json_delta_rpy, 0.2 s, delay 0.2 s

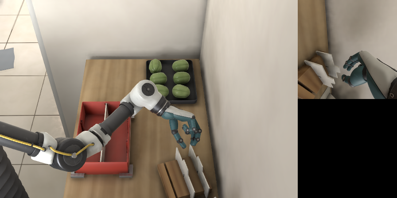R 363 -707 144, -59 -52 -62, 67 -74 -2, 18, tips 15 30 125, 23 63 126, 6 63 125, -10 40 66, -22 39 59. Base. Camera -329 -853 1140, 62 25 -74, 38 -93 0

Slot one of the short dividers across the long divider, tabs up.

{"arm": {"position": {"x": 0.5, "y": -4.3, "z": -0.2}}}
